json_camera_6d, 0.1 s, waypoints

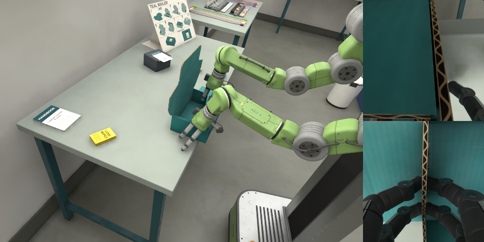R 126 -100 1181, -26 69 67, -37 57 -73, 0, tips 19 -6 145, 18 6 145, -18 6 144, -18 -6 144. L 29 51 1016, -49 53 70, -42 55 -72, 126, tips 19 89 139, 18 -107 124, -18 -7 147, -18 40 147. Base. Camera 1506, 13 -75 -65
{"right": {"position": [0.126, -0.100, 1.181], "rotation": [0.891, 0.440, -0.111, -0.372, 0.569, -0.733], "gripper": 0.000, "thumb": [0.019, -0.006, 0.145], "index": [0.018, 0.006, 0.145], "middle": [-0.018, 0.006, 0.144], "ring": [-0.018, -0.006, 0.144]}, "left": {"position": [0.029, 0.051, 1.016], "rotation": [0.763, 0.645, 0.048, -0.424, 0.554, -0.717], "gripper": 0.126, "thumb": [0.019, 0.089, 0.139], "index": [0.018, -0.107, 0.124], "middle": [-0.018, -0.007, 0.147], "ring": [-0.018, 0.040, 0.147]}, "base": [0.000, 0.000, 0.000]}

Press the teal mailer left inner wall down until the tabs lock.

{"right": {"position": [0.125, -0.091, 1.189], "rotation": [0.897, 0.426, -0.121, -0.370, 0.570, -0.734], "gripper": 0.000, "thumb": [0.019, 0.022, 0.127], "index": [0.018, -0.033, 0.117], "middle": [-0.018, -0.031, 0.117], "ring": [-0.018, 0.031, 0.118]}, "left": {"position": [0.027, 0.055, 1.015], "rotation": [0.764, 0.643, 0.052, -0.421, 0.557, -0.716], "gripper": 0.126, "thumb": [0.020, 0.104, 0.126], "index": [0.018, -0.107, 0.125], "middle": [-0.018, -0.007, 0.147], "ring": [-0.018, 0.041, 0.147]}, "base": [0.000, 0.000, 0.000]}
